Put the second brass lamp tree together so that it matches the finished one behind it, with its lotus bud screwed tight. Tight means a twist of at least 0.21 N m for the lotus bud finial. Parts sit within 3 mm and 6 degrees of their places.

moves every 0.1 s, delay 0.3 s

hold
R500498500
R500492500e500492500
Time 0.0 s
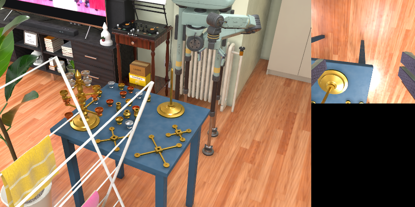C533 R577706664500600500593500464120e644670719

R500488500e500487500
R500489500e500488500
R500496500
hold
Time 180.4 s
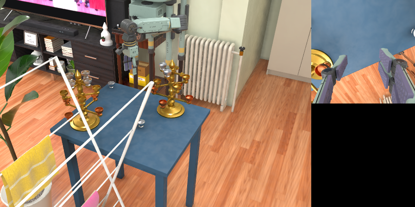C533 R461715657501600499444501583057e534667708

R461536540e488524478
R463534538e483519479
R465532536
R472525528
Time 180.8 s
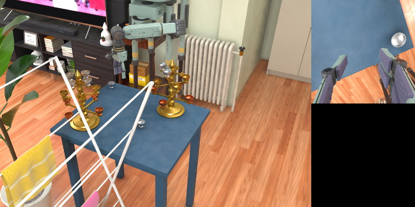C533 R445730674501600500444501583057e530673701

R478519522
R487512513
R494506507
hold
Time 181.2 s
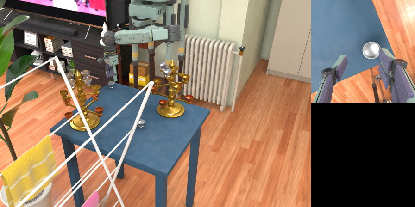C533 R432741686500600500444500583057e522675695

hold
hold
R500508499
R500516499
R500520499
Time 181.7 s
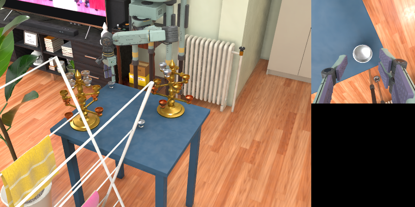C533 R431743688500600500444500583057e521676694

R500518500
R500514500
R500510500500500500460
R500505500500500500460
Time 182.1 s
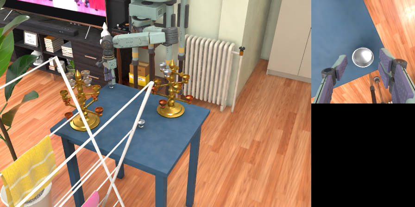C533 R431749688500600500444500583057e520679693

R500502500500500500460
R500500500500500500460
R500500500500500500460
R500500500500500500490
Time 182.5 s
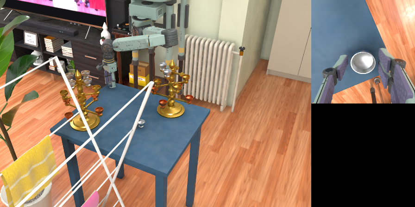C533 R431753688500600500444500583048e520680692

R500500500500500500490
R500500500500500500490
R500497500
R502487499
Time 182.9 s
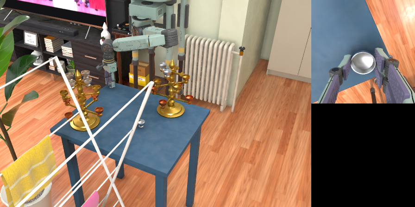C533 R431753688500600500444500583040e520680692

R507475498
R525470493500503500500
R543472487500506500500
R553475484500507500500
